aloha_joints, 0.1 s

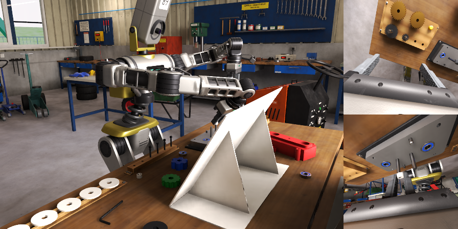R joints 87 0 -96 55 -49 98 -111, 385 61 87, -66 17 -74, -23 -97 -2, 17. L joints 123 80 -104 123 -75 102 -125, 329 329 187, 0 0 -100, 18 -98 0, 110. Torso joints 381. Base. Camera 944 -956 412, -60 76 -25, 79 61 -2
[2.144, 1.389, -1.822, 2.143, -1.313, 1.772, -2.188, 1.00, 1.511, -0.008, -1.683, 0.966, -0.854, 1.705, -1.933, 0.16, 0.381, 0.000, 0.000, 0.000]

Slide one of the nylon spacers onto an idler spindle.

[2.146, 1.387, -1.821, 2.142, -1.310, 1.775, -2.187, 1.00, 1.479, -0.003, -1.706, 0.975, -0.888, 1.663, -1.928, 0.00, 0.380, 0.000, 0.000, 0.000]
